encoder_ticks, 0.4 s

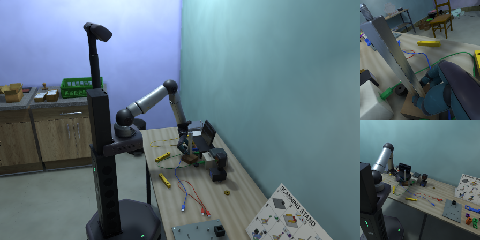R joints 0 63 8 95 123 -80 51, 448 -152 59, 24 -78 -57, -96 -29 0, 5, tips 14 34 124, 15 62 126, 6 45 63, -10 43 56, -22 41 51. Torso joints 675. Base. Camera -430 -1578 1096, 44 79 -43, 88 -48 2
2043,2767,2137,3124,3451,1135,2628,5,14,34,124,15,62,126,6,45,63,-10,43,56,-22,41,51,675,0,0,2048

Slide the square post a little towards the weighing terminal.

2044,2770,2138,3118,3458,1130,2628,0,21,65,110,22,29,110,6,45,63,-10,44,56,-21,41,51,675,0,0,2048
